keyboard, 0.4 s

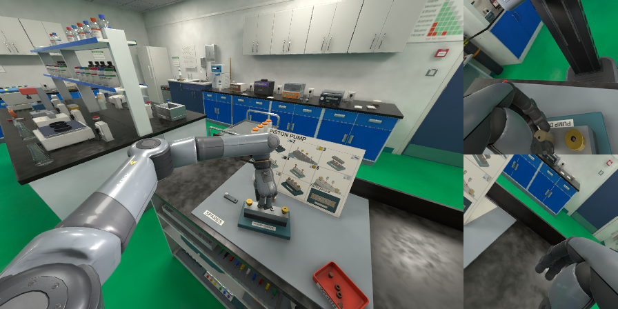R 556 361 146, -1 100 0, 59 0 80, 56, tips 17 11 124, 27 83 125, 6 83 124, -16 83 121. L 110 464 413, -1 100 8, -24 -8 97, 12, tips 18 -31 123, 25 -58 124, 6 -61 124, -14 -43 56. Base. Camera 582, 0 52 85, 100 0 0

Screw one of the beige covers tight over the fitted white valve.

R> x1 L> a1 f1 w2 e49 x12 thumb -1 2 0
